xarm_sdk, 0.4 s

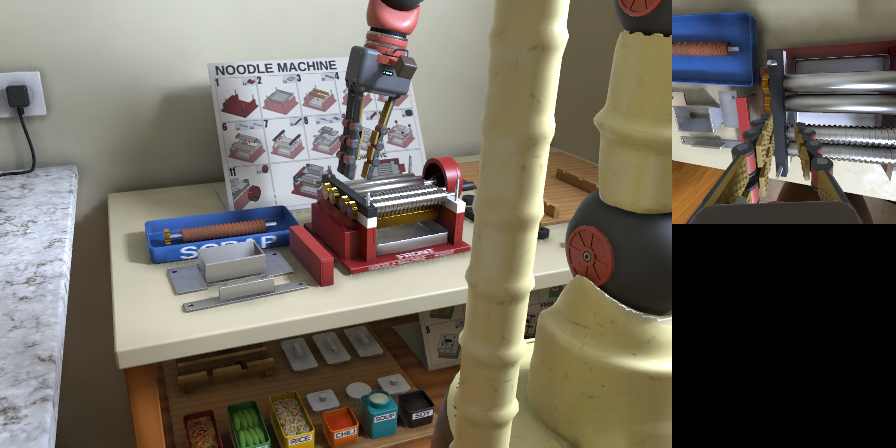R 524 90 142, -3 22 -97, 8 -97 -23, 25. Camera -359 430 432, 87 -30 -38, -32 -95 0
arm.set_servo_cartesian([524.4, 89.5, 142.2, -166.9, 0.7, 4.7])
arm.set_gripper_position(162)

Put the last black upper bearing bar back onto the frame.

arm.set_servo_cartesian([506.7, 0.7, 164.3, -166.7, 0.6, 4.8])
